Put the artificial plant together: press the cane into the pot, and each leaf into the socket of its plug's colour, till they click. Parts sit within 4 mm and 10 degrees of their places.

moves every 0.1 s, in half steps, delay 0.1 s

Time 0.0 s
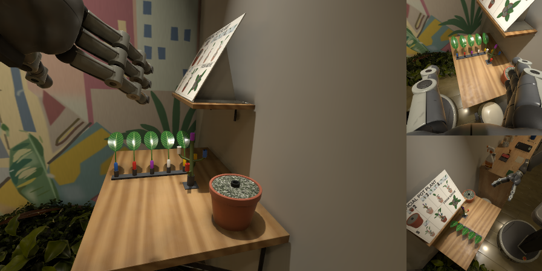C515 R447497340507554584600496495152t500408676i530590678m500590678r470590678e388377283

hold
Ri500503499r500503499
Ri500513494r500513494
Ri500520490r500520490
Ri500527483r500527483
Ri500521485r500521485
Ri500513490r500513490
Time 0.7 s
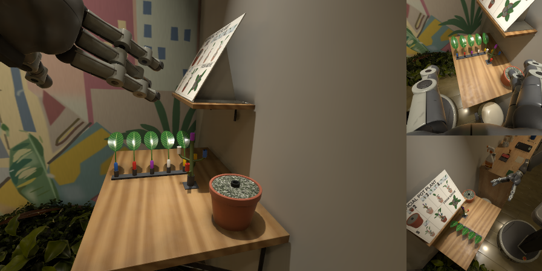C515 R447497340507554584600496495152t500407676i530615665m500590678r470615665e388377283

Ri500507494r500507494
hold
Rt500501500m500499500
R500498500499496502500t500509500m500491500
R500492500498488506500t500512500i500502498m500488500r500502498
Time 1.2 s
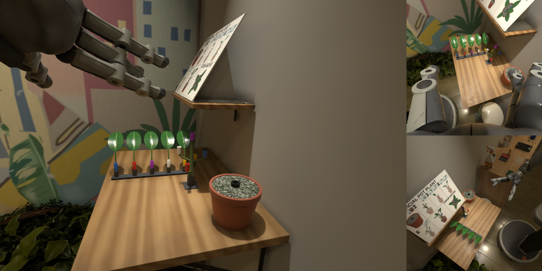C515 R447497340506554584600496495152t500408676i530622659m500589678r470622659e388377283

R502486501498480511500t500511499m500489499
R503482502495472511500t500509499m500490499
R501480503492468512500t500507500m500489500
R498480503490466512500t500507500m500488500
R496480502488466511500t500507500m500488500
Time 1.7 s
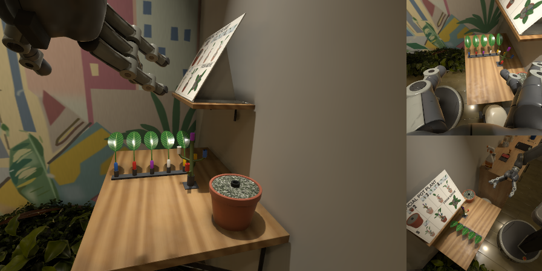C515 R447492340481558580598507518122t500424676i530622660m500569678r470622660e393379284

R497482505488466511500t500507500m500488500
R496482507487466508500t500508500m500488500
R494484506487466508500t500508499m500488500
R494484506487464508500t500509500m500488500
R494484506488464507500t500509500m500488500
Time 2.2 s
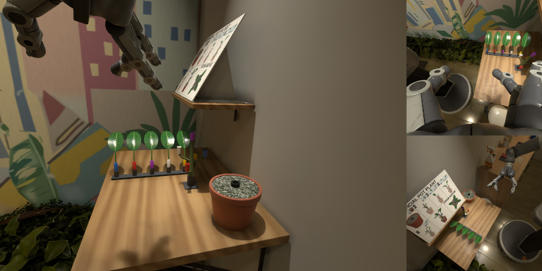C515 R445487341453564561586519547092t500435676i530622660m500550678r470622660e400382286

R493486507488466507500t500510500m500488500
R492488509487466506500t500510500m500488500
R495488508487464506500t500510500m500488500
R495490508487464506500t500511500m500488500
R495492508487466506500t500511500m500495500
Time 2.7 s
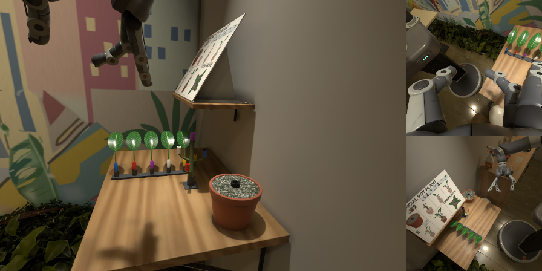C515 R443484342433566533565531570060t500448676i530622660m500532678r470622660e407387291

R493492507487466506500t500512500m500495500
R496494507487466506500t500512500
R496496509487464506500t500512500
R496498509486464503500
R496500509486466503500t500509497i500501499m500486495r500501499
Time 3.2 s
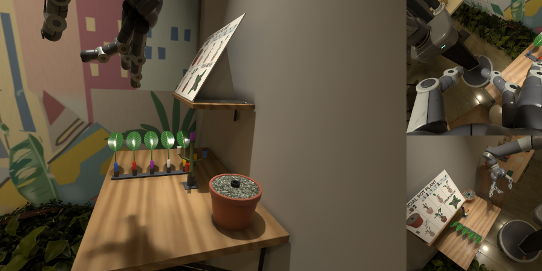C515 R441482343424565501538543582037t500465676i530622660m500526678r470622660e415393298

R496500509486466503500t500504500i500503497m500501500r500503497
R499504509486464503500t500507498i500502498m500492497r500502498
R500506512484464502500t500515496i500499500m500483494r500499500
R501506513484466499500t500501500i500504496m500500501r500504496
R504510512484466499500t500497502i500505496m500512504r500505496
